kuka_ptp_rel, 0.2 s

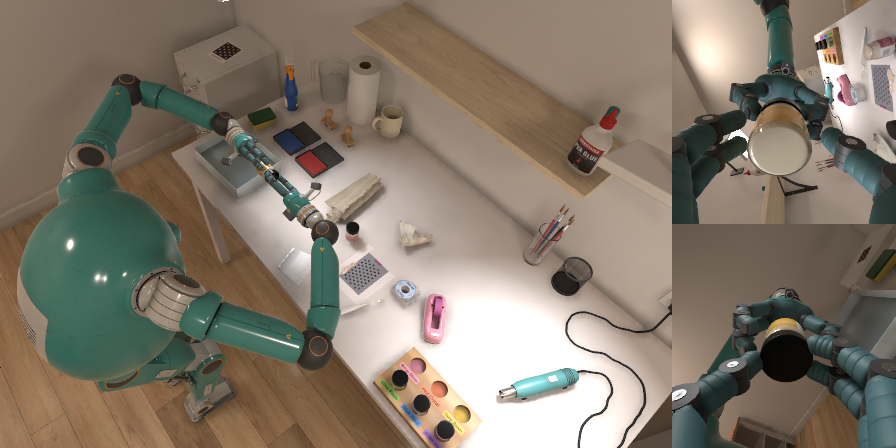R joints 62 64 -35 111 -29 39 -106, 471 -33 260, 1 100 -1, 51 -1 -86, 33, tips 0 -25 144, 12 26 146, -12 25 146. L joints 89 72 -73 109 13 34 48, 477 6 257, -1 -100 0, 34 0 -94, 59, tips 0 39 145, 12 -38 147, -12 -38 146. Torso joints 401. Base. Camera 36 -797 1305, 38 42 -82, 77 -63 3

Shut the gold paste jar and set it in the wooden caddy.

R: PTP_REL {A1 -0.04, A2 -0.02, A3 0.04, A4 -0.08, A5 0.04, A6 0.08, A7 -0.05}
R: GRIP(17.7)
L: PTP_REL {A1 0.05, A2 -0.07, A3 -0.04, A4 -0.06, A5 -0.02, A6 -0.02, A7 0.03}
L: GRIP(59.9)
